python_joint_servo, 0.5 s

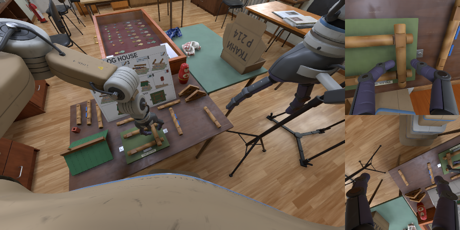R joints 146 29 -107 124 -71 45 96, 284 -199 340, 0 0 -100, 0 100 0, 126, tips 0 -74 146, 0 74 147. L joints 94 17 -115 114 -58 -13 -57, 328 116 54, 9 -14 -99, 49 -85 17, 30, tips 0 24 146, 0 -23 146. Torso joints 522. Base. Head 5 57. Camera 90 5 578, 54 5 -84, 9 -100 0
right.servo_j([2.550, 0.504, -1.868, 2.168, -1.236, 0.793, 1.676])
right.gripper.move(0.126)
right.move_thumb(0.000, -0.074, 0.146)
right.move_index(0.000, 0.074, 0.147)
left.servo_j([1.642, 0.299, -2.016, 1.985, -1.017, -0.219, -0.993])
left.gripper.move(0.030)
left.move_thumb(0.000, 0.024, 0.146)
left.move_index(0.000, -0.023, 0.146)
torso.move(0.522)
base.move(0.000, 0.000, 0.000)
head.move(0.088, 0.995)

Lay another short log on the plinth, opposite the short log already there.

left.servo_j([1.750, 0.602, -1.974, 2.130, -1.108, -0.139, -0.452])
left.gripper.move(0.032)
left.move_index(0.000, -0.025, 0.147)
